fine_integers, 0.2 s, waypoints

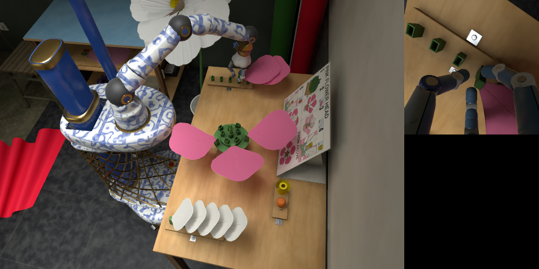R 455 393 826, -22 -1 -98, 98 -1 -22, 25, tips 0 -12 147, 21 12 147, -22 12 147. Base. Camera 635 -702 1933, -21 53 -82, 97 21 -11
45521,39262,82644,-21135,-21049,2503,2506,0,-1222,14704,2116,1235,14661,-2166,1223,14714,0,0,0

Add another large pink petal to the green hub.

46034,39281,81910,-21120,-21059,2414,2545,0,-1275,14691,2092,1225,14653,-2228,1203,14684,6,11,1
